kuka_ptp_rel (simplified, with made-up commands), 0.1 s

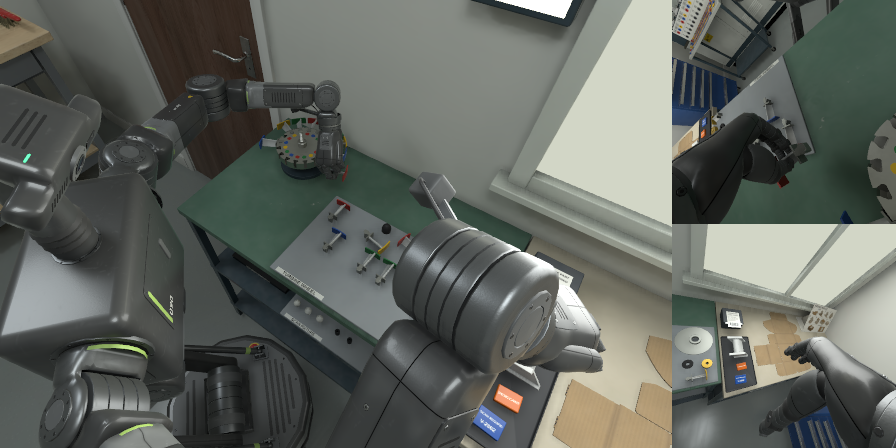R joints 120 45 -71 78 -98 102 -148, 502 -286 541, 0 0 -100, 100 0 0, 96, tips 15 -12 123, 21 106 124, 4 106 125, -13 107 122, -28 104 102. L joints 67 65 -67 81 105 -86 -113, 458 400 124, 32 11 -94, 48 84 26, 1, tips 15 -39 124, 23 -54 126, 6 -56 125, -10 -43 56, -22 -42 51. Torso joints 341. Base. Camera 299 -385 943, 12 58 -80, 98 -22 -1

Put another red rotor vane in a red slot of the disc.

L: PTP_REL {A1 0.54, A2 -0.49, A3 0.28, A4 -4.77, A5 -0.65, A6 -3.36, A7 -7.79}
L: GRIP(0.0)
